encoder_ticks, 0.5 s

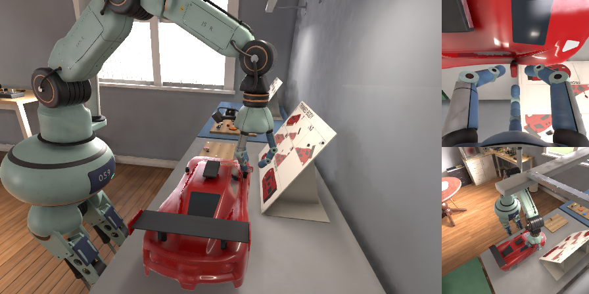R joints 12 37 74 2 61 -71, 580 -128 173, 2 0 -100, 52 85 1, 39, tips 0 -28 146, 23 14 146, -23 14 146. Torso joints 287. Base. Camera 559 -661 432, -10 92 -38, 99 13 4
2188,2472,2889,2067,2739,1236,39,0,-28,146,23,14,146,-23,14,146,287,0,0,2048

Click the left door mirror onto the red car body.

2082,2368,3068,2047,2668,1870,39,0,-28,147,25,14,146,-24,14,146,287,0,0,2048
